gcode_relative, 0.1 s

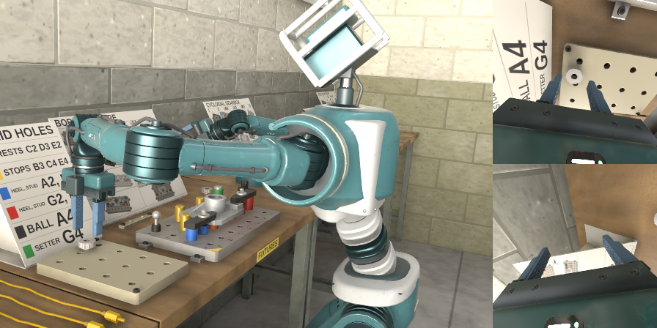R 598 -232 142, 85 9 -52, -52 -3 -85, 100. L 458 364 72, 0 2 -100, -100 8 0, 48. Base. Camera -266 1133 431, 42 -89 -20, -90 -44 6

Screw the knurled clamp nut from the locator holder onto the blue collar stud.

T1 G91 G1 X-9.6 Y-1.7 Z-5.3 A-1.4 B4.8 C5.3 S60.4
T2 G91 G1 X-0.5 Y0.5 Z-1.3 A0.0 B0.2 C8.0 S48.4
